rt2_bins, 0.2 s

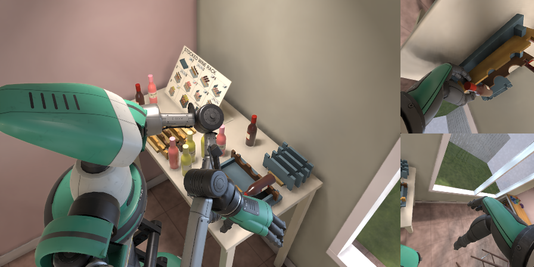R 396 -153 437, 0 0 -100, 100 0 0, 96, tips 15 -12 123, 21 106 124, 4 106 125, -13 107 122, -28 104 102. L 432 174 75, 81 58 6, -1 -9 100, 30, tips 19 -26 125, 24 -72 125, 4 -70 124, -10 -40 66, -22 -39 59. Base. Camera 288 -511 1093, -1 71 -70, 100 3 1

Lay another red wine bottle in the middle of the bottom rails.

0 128 128 128 128 128 128 0 128 128 128 128 128 128 128 128 128 128 128 128 128 128 128 128 128 128 128 128 128 140 127 128 128 128 128 128 129 127 129 128 128 128 128 128 128 128 128 128
